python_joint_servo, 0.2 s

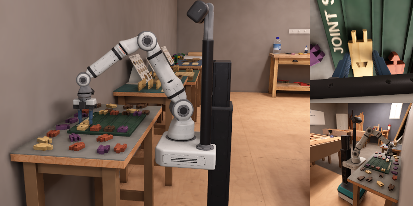R joints -18 22 105 0 54 106, 539 155 42, 0 0 -100, -100 -3 0, 43. Torso joints 388. Base. Camera -129 1768 505, 18 -96 -21, -98 -18 0
arm.servo_j([-0.313, 0.382, 1.826, -0.001, 0.939, 1.855])
arm.gripper.move(0.043)
torso.move(0.388)
base.move(0.000, 0.000, 0.000)

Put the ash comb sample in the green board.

arm.servo_j([-0.313, 0.389, 1.830, -0.001, 0.927, 1.855])
arm.gripper.move(0.034)
